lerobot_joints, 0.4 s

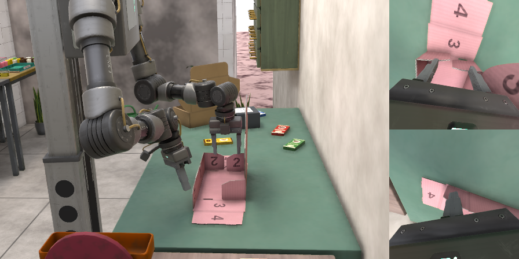R joints 5 36 -67 116 -10 -85 55, 277 -195 70, 28 -10 -95, -39 90 -21, 0. L joints 9 -3 -29 88 -12 -97 -57, 420 69 82, 3 4 -100, 99 -14 2, 73. Torso joints 924. Base. Camera 319 -1483 654, -1 95 -30, 100 -1 -4
{"right_j1.pos": 5.4, "right_j2.pos": 35.8, "right_j3.pos": -67.0, "right_j4.pos": 116.5, "right_j5.pos": -9.6, "right_j6.pos": -84.9, "right_j7.pos": 55.5, "right_grip.pos": 0, "left_j1.pos": 8.6, "left_j2.pos": -3.2, "left_j3.pos": -28.8, "left_j4.pos": 88.2, "left_j5.pos": -12.1, "left_j6.pos": -97.4, "left_j7.pos": -57.0, "left_grip.pos": 66, "t1.pos": 924.2, "forward.pos": 0.0, "left.pos": 0.0, "turn_left.pos": 0.0}

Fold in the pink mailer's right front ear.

{"right_j1.pos": -0.9, "right_j2.pos": 22.4, "right_j3.pos": -44.1, "right_j4.pos": 108.1, "right_j5.pos": -11.9, "right_j6.pos": -86.0, "right_j7.pos": 42.5, "right_grip.pos": 1, "left_j1.pos": 8.8, "left_j2.pos": -3.3, "left_j3.pos": -28.4, "left_j4.pos": 85.6, "left_j5.pos": -12.0, "left_j6.pos": -96.1, "left_j7.pos": -57.3, "left_grip.pos": 67, "t1.pos": 923.3, "forward.pos": -0.2, "left.pos": 0.0, "turn_left.pos": 0.0}
